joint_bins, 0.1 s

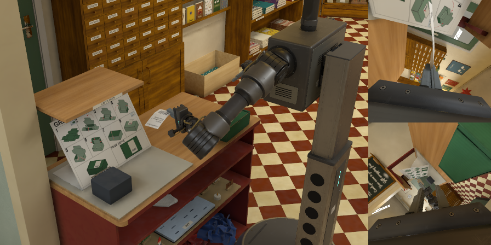R joints 57 58 -91 132 -8 -15 -6, 417 -97 223, 34 85 -40, -51 -19 -84, 28. L joints 22 64 -77 122 48 -15 -40, 510 305 210, 94 -33 -7, 11 9 99, 0. Torso joints 824. Base. Camera -655 1751 1213, 52 -69 -50, -80 -60 0

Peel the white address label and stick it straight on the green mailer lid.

128 128 128 128 128 128 128 66 135 126 123 130 117 134 134 0 127 128 128 128
